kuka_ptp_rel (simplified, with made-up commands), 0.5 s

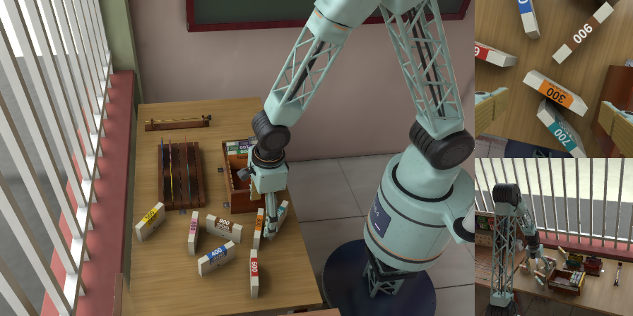R joints -6 27 131 0 22 0, 582 61 119, 0 0 -100, 11 -99 0, 137. Torso joints 91. Base. Camera 798 876 1156, -12 -71 -69, -99 14 2

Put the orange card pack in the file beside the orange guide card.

PTP_REL {A1 -0.06, A2 1.73, A3 0.50, A4 -0.37, A5 -2.14, A6 21.86}
